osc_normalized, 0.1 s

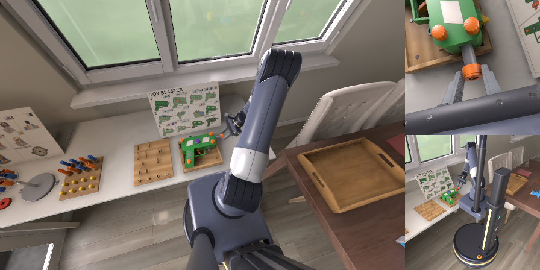R 415 -91 796, -1 54 -84, 100 3 0, 33. Base. Head -13 58. Camera 8 137 1519, 52 -12 -85, -23 -97 0

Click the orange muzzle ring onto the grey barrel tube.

[0.001, 0.005, -0.002, 0.000, 0.000, 0.000, 0.57, 0.000, 0.000, 0.000, 0.000, 0.000]
